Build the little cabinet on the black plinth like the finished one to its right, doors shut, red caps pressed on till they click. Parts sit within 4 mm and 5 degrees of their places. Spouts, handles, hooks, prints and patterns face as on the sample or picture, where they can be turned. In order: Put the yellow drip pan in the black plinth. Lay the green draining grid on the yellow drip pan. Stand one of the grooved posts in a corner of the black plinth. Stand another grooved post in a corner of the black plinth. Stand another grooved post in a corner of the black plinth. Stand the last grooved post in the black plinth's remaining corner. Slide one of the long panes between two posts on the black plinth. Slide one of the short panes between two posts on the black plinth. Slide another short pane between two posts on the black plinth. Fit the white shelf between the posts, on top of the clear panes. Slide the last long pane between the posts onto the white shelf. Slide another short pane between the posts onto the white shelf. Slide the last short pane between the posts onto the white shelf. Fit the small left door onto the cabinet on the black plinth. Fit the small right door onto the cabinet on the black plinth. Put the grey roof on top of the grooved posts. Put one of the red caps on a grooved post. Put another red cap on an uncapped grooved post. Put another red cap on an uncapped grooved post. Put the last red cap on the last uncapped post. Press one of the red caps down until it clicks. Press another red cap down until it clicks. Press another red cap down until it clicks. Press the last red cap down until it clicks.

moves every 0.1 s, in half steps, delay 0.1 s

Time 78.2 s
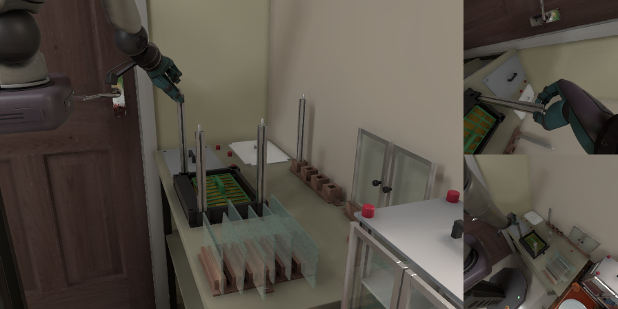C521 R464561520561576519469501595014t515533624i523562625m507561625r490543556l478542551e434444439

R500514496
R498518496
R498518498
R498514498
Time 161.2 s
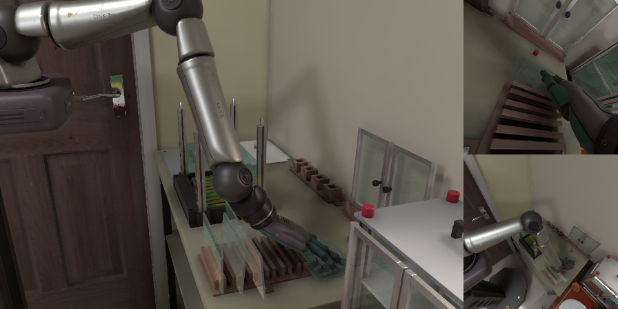C521 R529629421501600500600499501028t556604574i522638604m504656600r486636606l466609599e474503455

R496502496r493496503
hold
Rr497495504
Rr500495504
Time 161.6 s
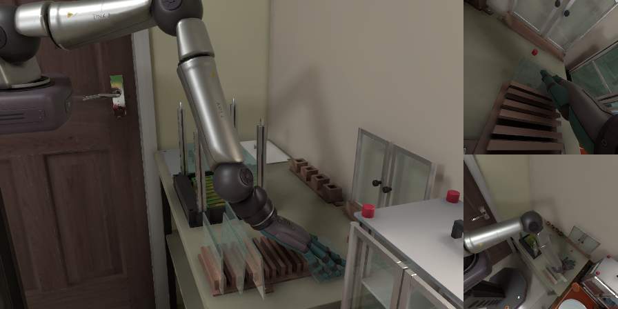C521 R529629420501600500600499500028t556604574i522638604m504656600r481637606l466609599e474503455

Rr502496503
R494492499r504496503
R496480498r505496503
R506460503501496506500i499500500r505496503
R523446508499488508500r503498501
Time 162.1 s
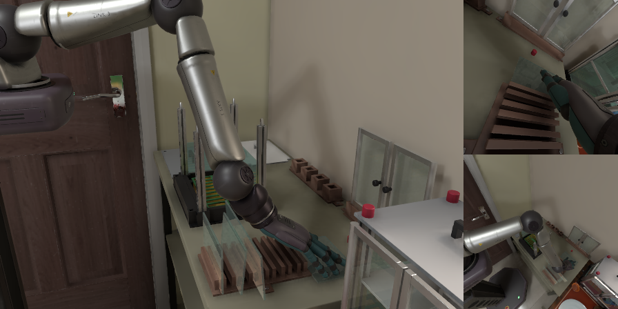C521 R529628420500600500600500500028t556604574i522638604m504656600r486633608l466609599e473502455

R548436518499476514500r498502498e493464495
R567434524498466518500r496503498e497482510
R575438525496464520500
R569446524496466522500r499502499
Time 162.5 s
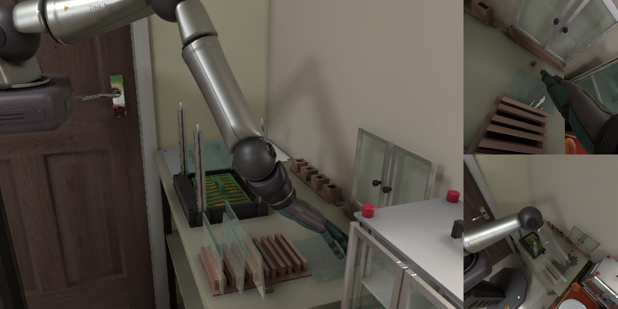C521 R536618423493600499599507513028t556604574i521638604m504656600r485635607l466609599e472497454

R552458517496474518500
R537470513497480514500
R519482508
R509490505
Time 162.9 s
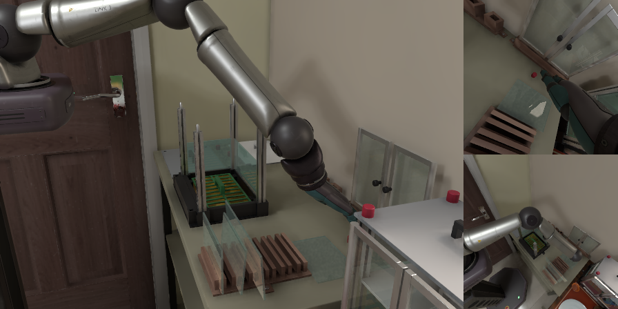C521 R545612425484599495595517527028t556604574i521638604m504656600r484636606l466609599e473500458

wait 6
R498498502
hold
hold
Rt501499500i500499501m500501499
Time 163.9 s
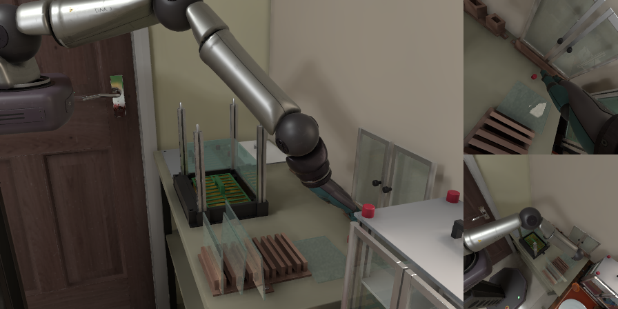C521 R546611426483598495594518528028t556604574i521638604m504656600r484636606l466609599e473501459

Rt515486509i498493506m499486514r500494504
Rt522457527i496482513m499442528r501463515l501485507
Rt504428543i495474516m500403505r504419499l506452506
Rt463412540i496477512m502411460r505417464l512434480
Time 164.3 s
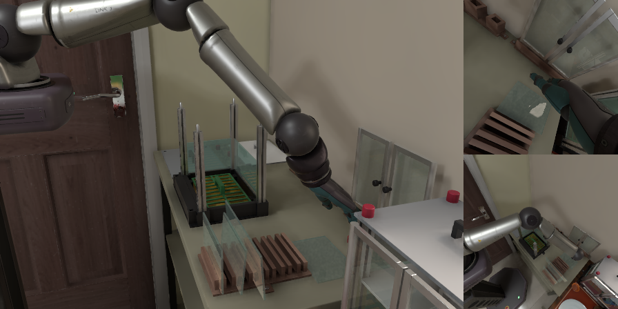C521 R546611426483598495594518528028t575577593i518624614m503614626r485610619l467598605e473501459

Rt441425522i498486507m503452452r504449450l510451455
Rt454457505
Rt477480497m501498493r501498488l503500479
Rt492493498m500499495r500500494
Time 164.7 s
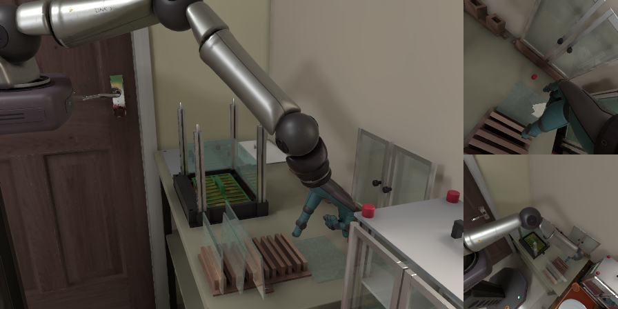C521 R546611426483598495594518528068t520492625i515606623m506544579r490540572l478538564e473501459

R502500502t497510500i500491502m500500496r500501495
R515500505i500489502
R531506509t499512500i500486500r500500499
R554520517500498500500t500509495i500489494
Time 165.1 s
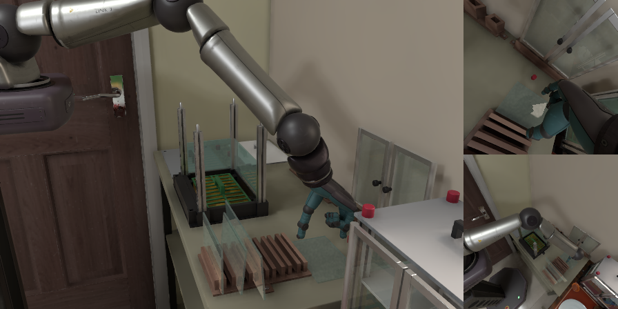C521 R547611426483598495594518528055t516500624i515595626m506544575r490540566l479539560e474502459

R560536518t500512487i500489487
R548544516t501511484i501489484
R527540511t500509488i501490489
R511524505t501511494i501490495
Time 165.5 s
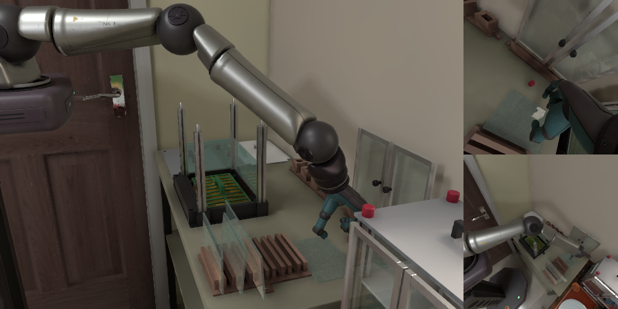C521 R556617429482598495594518529032t516514610i516578610m506544574r490540566l479539560e474513458

Rt500502499i500500501m500500499r500500499l500500499
Rt500502499i500497500m500499500l500500499
R498500500t500502499i500496499m500499500l501500500
Rm500500501l500500501
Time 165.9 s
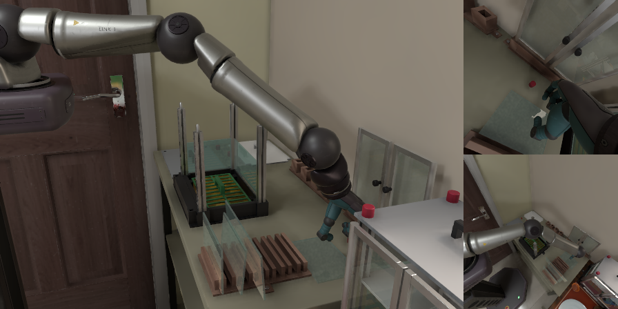C521 R556619429483598495594518529023t516520607i516573609m506543574r490540566l479539559e474517457

Rt500503500m500501500r500500501
Rt500503499i500496499r500501500l500500499
Rt500501500i500501500r500500501l501500500
Rt501500500i500501500
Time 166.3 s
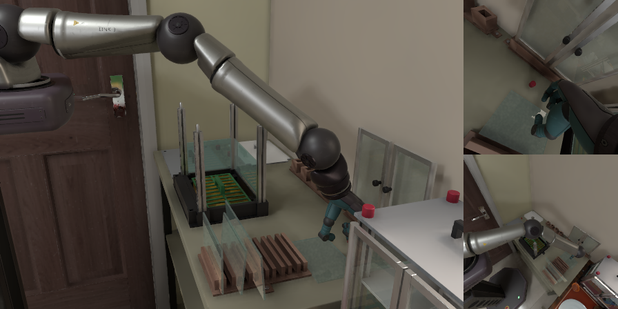C521 R556619429483598495594518529016t516524606i517568607m506544574r490540566l479539559e474517457

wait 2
R498508500r500500499
R498520500
R496534500
R496538500500502498500
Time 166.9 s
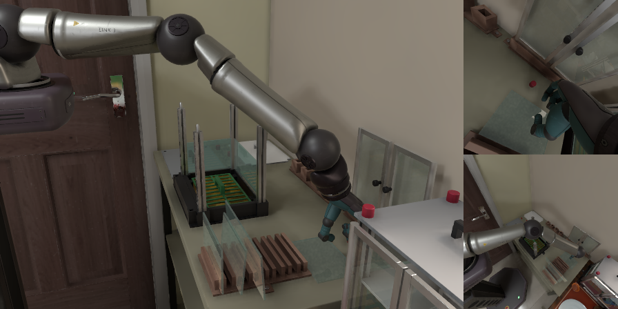C521 R556620429483598495594518529018t517524606i517569607m506544574r490540566l479539560e474518457

R496538500
R496530500
R492520499500500500500
R488508497
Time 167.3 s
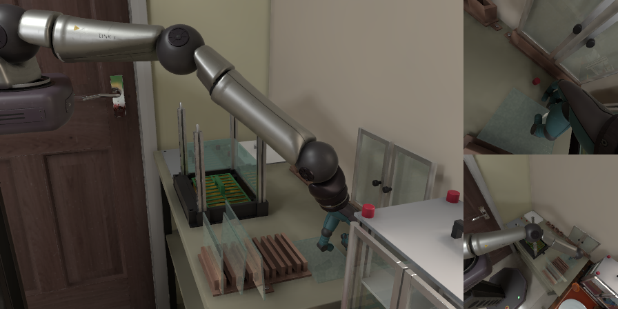C521 R556626429483598495594517528018t517524606i517569607m506544574r490540566l479539560e474523455

R486502497
R486498497
R486498497
R490496497
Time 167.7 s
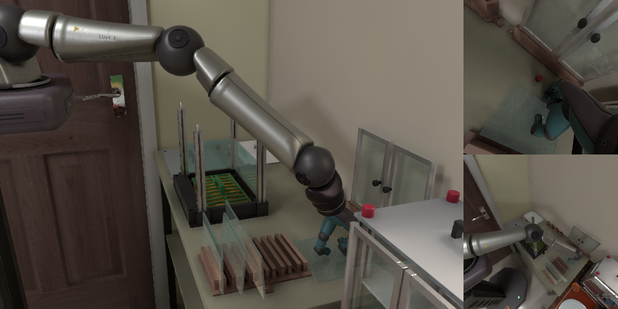C521 R555628429483598495594518528018t517524606i517569607m506544574r490540566l479539560e474523455

hold
hold
R494500499i500497499
hold
